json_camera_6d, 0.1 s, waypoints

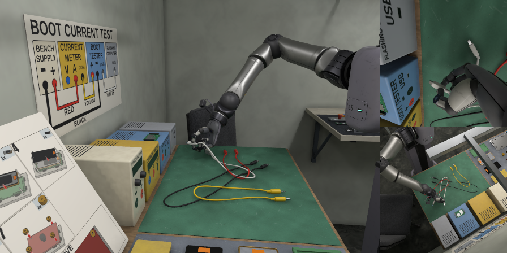R 6 62 987, -78 35 -52, 14 91 40, 0, tips 15 31 90, 16 45 92, 5 38 53, -8 36 47. Base. Camera 1200, -1 -96 -26
{"arm": {"position": [0.006, 0.062, 0.987], "rotation": [-0.613, -0.238, 0.753, 0.138, 0.907, 0.399], "gripper": 0.000, "thumb": [0.015, 0.031, 0.090], "index": [0.016, 0.045, 0.092], "middle": [0.005, 0.038, 0.053], "ring": [-0.008, 0.036, 0.047]}, "base": [0.000, 0.000, 0.000]}

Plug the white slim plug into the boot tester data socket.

{"arm": {"position": [-0.024, 0.072, 0.986], "rotation": [-0.806, -0.149, 0.573, 0.052, 0.946, 0.320], "gripper": 0.000, "thumb": [0.017, 0.047, 0.080], "index": [0.019, 0.030, 0.080], "middle": [0.005, 0.038, 0.053], "ring": [-0.008, 0.036, 0.047]}, "base": [0.000, 0.000, 0.000]}
